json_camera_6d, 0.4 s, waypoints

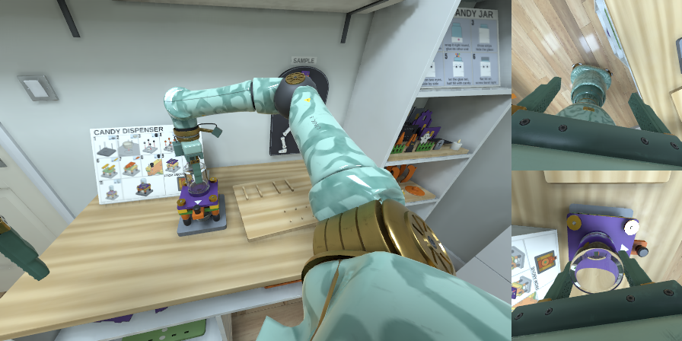R -195 10 555, -1 85 52, 49 46 -74, 68. L -280 137 148, 0 85 53, 51 -45 73, 110. Base. Head -60 32. Camera 480, 0 -85 -53
{"right": {"position": [-0.195, 0.010, 0.555], "rotation": [0.873, -0.246, 0.421, 0.487, 0.458, -0.744], "gripper": 0.068}, "left": {"position": [-0.280, 0.137, 0.148], "rotation": [-0.862, -0.266, 0.431, 0.506, -0.454, 0.733], "gripper": 0.110}, "base": [0.000, 0.000, 0.000], "head": [-1.039, 0.555]}

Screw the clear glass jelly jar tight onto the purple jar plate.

{"right": {"position": [-0.194, 0.010, 0.555], "rotation": [0.929, -0.191, 0.316, 0.369, 0.484, -0.794], "gripper": 0.064}, "left": {"position": [-0.280, 0.137, 0.148], "rotation": [-0.862, -0.267, 0.430, 0.506, -0.454, 0.733], "gripper": 0.110}, "base": [0.000, 0.000, 0.000], "head": [-1.039, 0.555]}
